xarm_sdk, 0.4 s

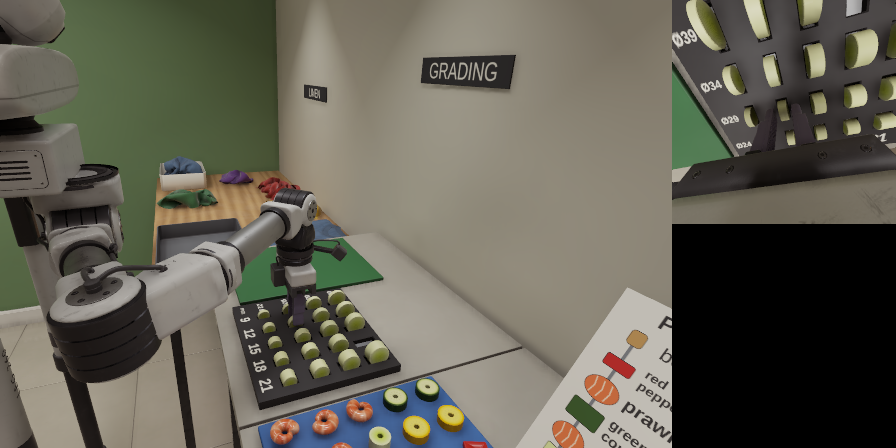R 590 -117 39, 0 0 -100, 1 -100 0, 22. Base. Camera 408 -770 492, 35 87 -36, 93 -36 3
arm.set_servo_cartesian([590.3, -117.2, 38.8, 179.8, 0.1, 0.5])
arm.set_gripper_position(171)
base.move(0.0, 0.0, 0.0)

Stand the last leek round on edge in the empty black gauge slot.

arm.set_servo_cartesian([598.4, -77.1, 77.3, 179.8, 0.1, 9.2])
arm.set_gripper_position(264)
base.move(0.0, -0.2, 0.0)
